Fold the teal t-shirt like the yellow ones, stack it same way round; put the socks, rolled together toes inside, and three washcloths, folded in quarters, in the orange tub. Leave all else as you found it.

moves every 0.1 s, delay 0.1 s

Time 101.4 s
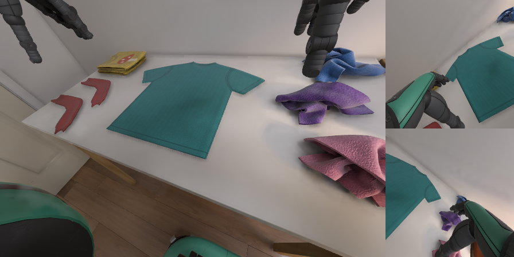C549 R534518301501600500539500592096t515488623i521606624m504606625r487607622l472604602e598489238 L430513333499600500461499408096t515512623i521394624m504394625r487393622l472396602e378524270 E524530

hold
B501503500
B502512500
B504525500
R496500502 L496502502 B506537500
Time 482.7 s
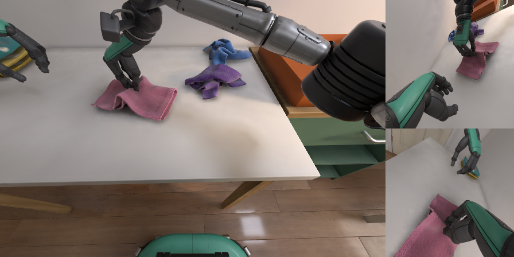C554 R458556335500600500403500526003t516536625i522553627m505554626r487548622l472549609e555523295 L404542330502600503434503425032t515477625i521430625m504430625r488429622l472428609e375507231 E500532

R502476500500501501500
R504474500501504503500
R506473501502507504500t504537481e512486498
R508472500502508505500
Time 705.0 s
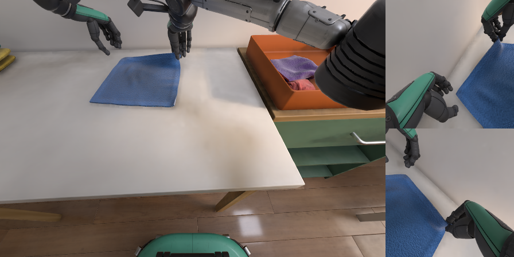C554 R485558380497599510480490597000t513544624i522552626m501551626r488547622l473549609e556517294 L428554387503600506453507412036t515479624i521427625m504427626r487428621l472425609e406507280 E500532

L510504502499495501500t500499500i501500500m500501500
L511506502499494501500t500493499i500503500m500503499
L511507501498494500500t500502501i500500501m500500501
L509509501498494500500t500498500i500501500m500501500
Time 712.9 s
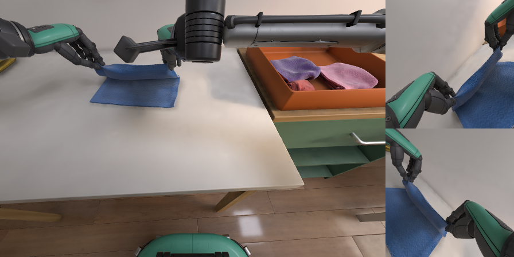C554 R484548345484591539465457583000t513544624i522552626m502551626r488547622l473549609e584512287 L431549351519591538462542418000t516462624i522447626m504449626r487453622l472451609e375512238 E500532

R500501496 L500501496501501500500
R500503492501499501500 L499503492502501500500
R500504488502498501500 L498504488502501499500
R500505486502498501500 L498504486502501499500
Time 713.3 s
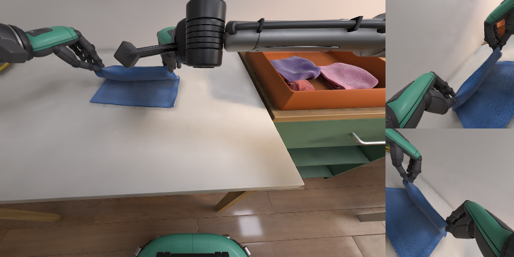C554 R484549343483590540465456583000t513544624i522552626m502551626r488547622l473549609e585513287 L431550349519590539461543419000t516462624i522447626m504449626r487453622l472451609e374515236 E500532

R500507485502498501500 L498506486503501499500
R500509484503498501500 L497508485503501499500
R500511484503498502500 L497510484503501499500
R500511485503498502500 L497510485503501499500
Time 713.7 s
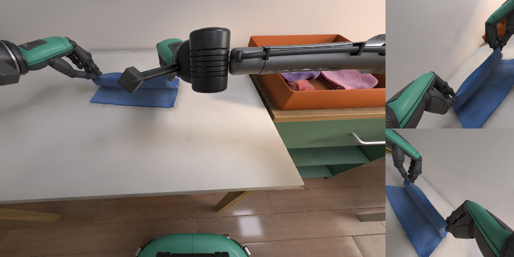C554 R484552336480588543463453580000t513544624i522552626m502551626r488547622l473549609e587515286 L430553343521588542461547421000t516461624i522447626m504449626r487453622l472451609e372525230 E500532

R500512486503498501500e504506499 L498510486503502499500
R500512487503498501500e503505499 L498511487503502499500
R500512489502498501500 L498511488503501498500
R500512490502498501500 L498511490502501498500
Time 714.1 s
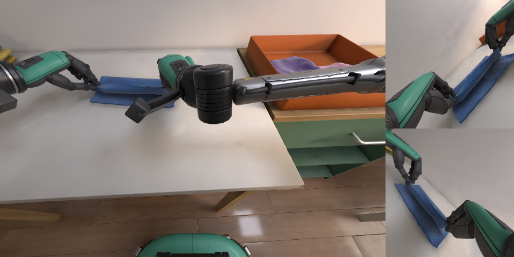C554 R483557331477586546462448577000t513544624i522552626m502551626r488547622l473549609e589519286 L429558337524586546460552424000t516461624i522447626m504449626r487453622l472451609e373538222 E500532

R500511492502498501500 L498510492502501499500
R500508494502499501500 L499507494
R500505497 L499504497501500500500
hold
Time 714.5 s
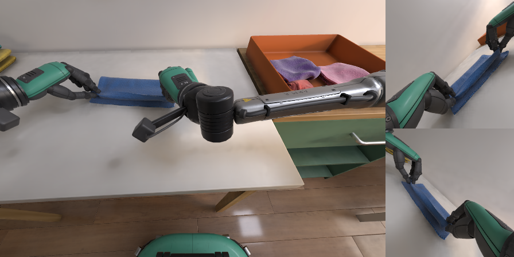C554 R483562328475584548461446575000t513544624i522552626m502551626r488547622l473549609e590522286 L429562334525584548460554426000t516461624i522447626m504449626r487453622l472451609e374546217 E500532

hold
hold
R500495501 L500495501
R500490502 L501491503499500500500
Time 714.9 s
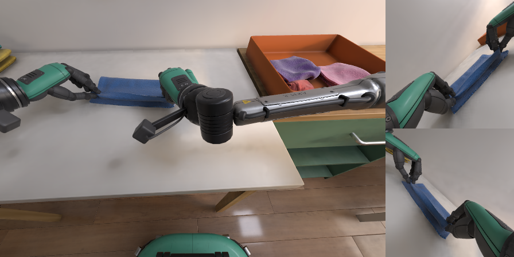C554 R483562328475584548461446575000t513544624i522552626m502551626r488547622l473549609e590523286 L428562334526584548460555426000t516461624i522447626m504449626r487453622l472451609e375546216 E500532

R500487504 L501488506
R500487505499500499500e498489500 L501487508499500500500
R500487508499501499500e498488500 L502486510499500500500
R500487510499501499500 L502488511499500500500
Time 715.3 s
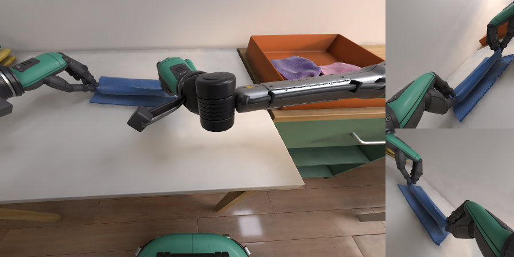C554 R483556330476585547461447575000t513544624i522552626m502551626r488547622l473549609e590520286 L429556337525585547460553425000t516461624i522447626m504449626r487453622l472451609e373542220 E500532

R500488511499501500500 L501488513499499501500
R501490512498501500500 L502491515498499501500
R501492514 L502492516
R501493514499500499500 L501493515499499501500
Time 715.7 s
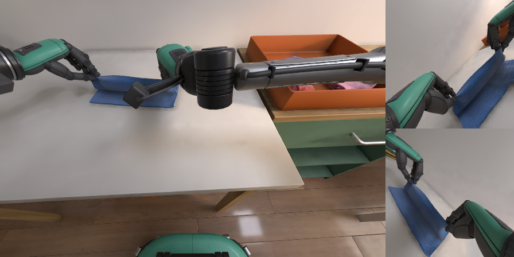C554 R483552335477586546462449577000t513544624i522552626m502551626r488547622l473549609e589517286 L430552343524586545460551424000t516461624i522447626m504449626r487453622l472451609e372531227 E500532

R500495512 L501495513
R501496510 L501497511
R501498506500501500500 L500499507
hold
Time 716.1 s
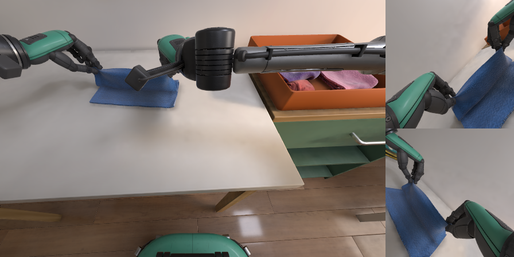C554 R484550340478586545462450577000t513544624i522552626m502551626r488547622l473549609e589516286 L430551349523586545460550423000t516461624i522447626m504449626r487453622l472451609e373520232 E500532

R500499500500500500500
L500499499
R500500499
R500499500 L500499500
R500495502499500500500e497494500 L500495501499500500500
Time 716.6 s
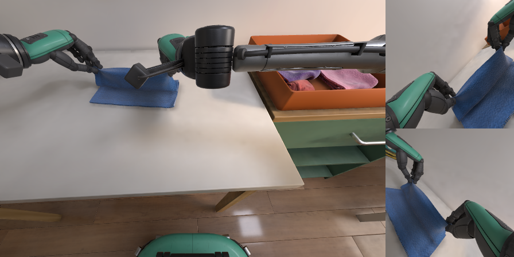C554 R484550340478587545462450578000t513544624i522552626m502551626r488547622l473549609e589516286 L430550349523586545460550423000t516461624i522447626m504449626r487453622l472451609e373520233 E500532

R500489504498501499500e498488499 L500490503498499501500
R500486505497501499500 L501486505497499502500
R500484507497501499500 L501485506497499502500
R501486509497501499500 L501487507496499501500
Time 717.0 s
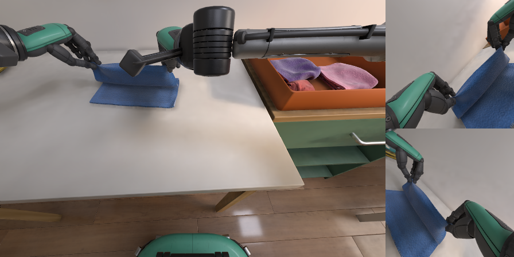C554 R484548341479588543462452579000t513544624i522552626m502551626r488547622l473549609e588512286 L430548350522587543461548422000t516461624i522447626m504449626r487453622l472451609e374516235 E500532

R500486510497501499500 L501488509496499501500
R500488511497501498500 L501490510497498502500
R501491512497502498500 L501492511497498502500
R501496515496502499500 L501496514496499502500
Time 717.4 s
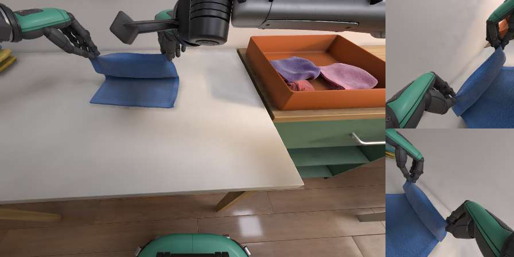C554 R484541346482590539462457582000t513544624i522552626m502551626r488547622l473549609e585509286 L431542354519590538461543418000t516461624i522447626m504449626r487453622l472451609e376508239 E500532

R501500519496502499500 L501500518496499502500
R501503523496502498500e488497504 L501503522496498502500
R501504525496502498500e488498504 L502504524497498502500
R501504523497502498500e488499504 L502505522497498502500
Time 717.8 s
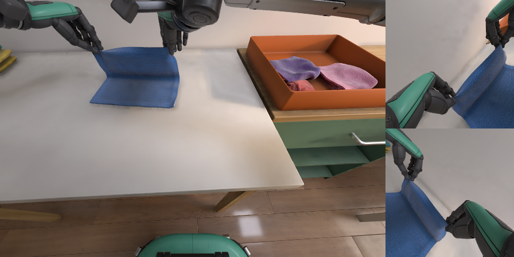C554 R484541353485593535464462585000t513544624i522552626m501551626r488547622l473549609e581508288 L431542360516593533461537416000t516461624i522447626m504449626r487453622l472451609e381501247 E500532

R501504518497502499500 L502504518497499502500
R501502508499501500500 L501503507499500500500
R500501496503500501500 L499501495503501499500
R500501484506499502500 L497500483506501498500
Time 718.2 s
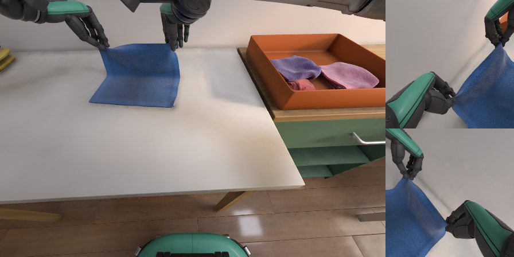C554 R485543361488595530466468588000t513544624i522552626m501551626r488547622l473549609e577508289 L432544368514595529462532413000t516462624i522447626m504449626r487453622l472451609e386498254 E500532

R499501476507497503500 L498500476507502497500
R499503475506497502500 L499502476506502497500
R499506478505497502500 L499505479505502498500
R499509481504497502500 L499508482504502498500
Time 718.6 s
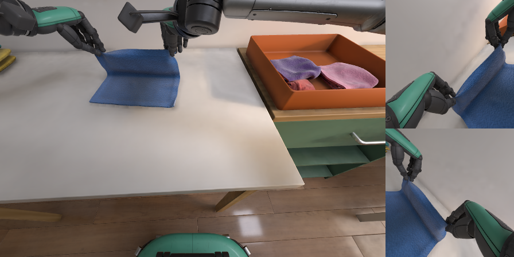C554 R484544353484591538464458584000t513544624i522552626m502551626r488547622l473549609e583510288 L431544360518591537461541417000t516461624i522447626m504449626r487453622l472451609e380503245 E500532

R499510483504497502500 L499510483503502498500
R499510484503498501500e507505498 L499510484503502498500
R500511484503498501500e505504498 L499509485503502498500
R499511486503498501500 L499509486503502498500
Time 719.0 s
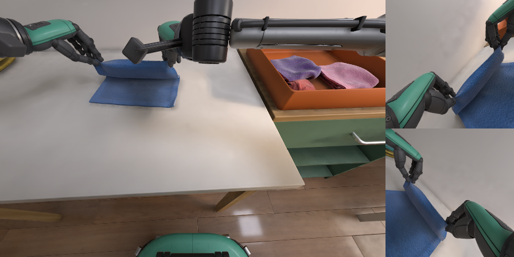C554 R484548346480588543462453580000t513544624i522552626m502551626r488547622l473549609e587513286 L430548353521588542460547421000t516461624i522447626m504449626r487453622l472451609e375512238 E500532

R500511487502498501500 L500509487
R500510489502498501500 L499510489502501499500
R500509490502498501500 L499509491
R499508491 L500508492501501499500
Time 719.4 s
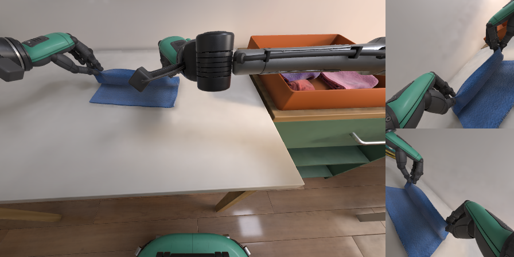C554 R484552341477586545461449577000t513544624i522552626m502551626r488547622l473549609e589516286 L430552348524586544460550423000t516461624i522447626m504449626r487453622l472451609e373522232 E500532

R499507492501499501500 L500506493501500499500
R500504495 L500504496
hold
R500500500
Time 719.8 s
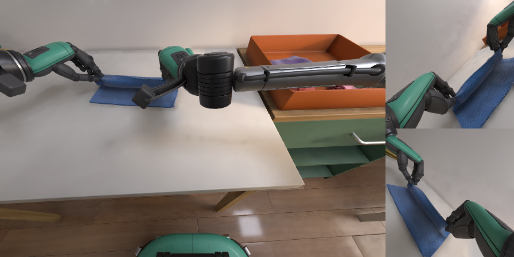C554 R483555337475585547461447575000t513544624i522552626m502551626r488547622l473549609e590519286 L430555345525585546460552425000t516461624i522447626m504449626r487453622l472451609e372527229 E500532

hold
R500500500
hold
R501500500
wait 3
R500503497501500500500 L500503497501501500500
